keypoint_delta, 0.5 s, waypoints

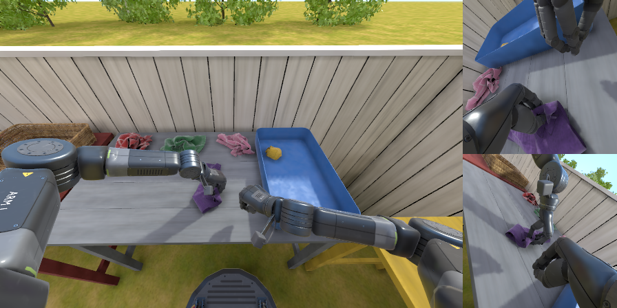R 46 526 256, -16 97 19, -62 -24 75, 0, tips 14 40 123, 22 49 125, 5 49 124, -13 51 122, -28 53 109. L -68 580 343, -16 98 -10, -83 -19 -52, 3, tips 14 -39 123, 20 -57 125, 4 -58 126, -13 -56 122, -29 -58 110. Base. Head 0 43. Camera 1386, 0 71 70, 100 0 0

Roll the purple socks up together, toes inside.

R501500500498500500498500500t500503499i500501500m500500500r500499500l500500500 L499496500510507505559500535t501516501i501487500m500487500r500486499l501486499 B500501500 E501500
